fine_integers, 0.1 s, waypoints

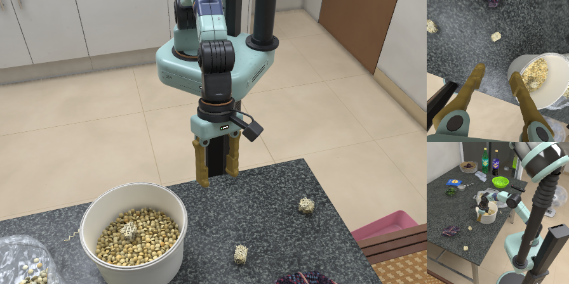R 393 254 956, 22 14 -96, 86 -49 13, 50. Camera 855 505 1520, -64 -36 -68, -49 87 0
39257,25393,95575,-26683,-15861,-4167,4968

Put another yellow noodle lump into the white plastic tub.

33914,30985,93813,-25624,-17066,-3483,4968
